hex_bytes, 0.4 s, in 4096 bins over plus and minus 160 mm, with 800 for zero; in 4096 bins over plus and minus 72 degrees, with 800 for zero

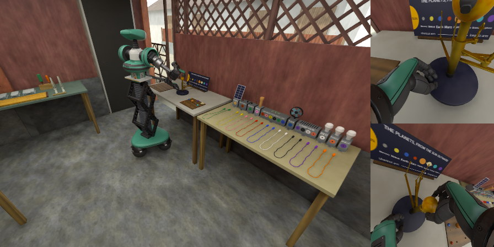R -45 645 2204, -1 100 2, 98 1 21, 27, tips 12 17 124, 15 74 125, 7 44 65, -9 41 58, -21 40 53. L -109 818 2218, 49 85 -20, -37 0 -93, 6, tips 15 -36 124, 24 -57 125, 6 -57 125, -10 -41 66, -22 -39 60. Base. Camera 1659, -1 53 85, 100 1 0

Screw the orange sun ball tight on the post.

7F27F78068017FA3E6AF67D775A80E7F889B8118008008128008028127FF803814800800800800800800D8A800800800800800800800800800800800800800800800800800800
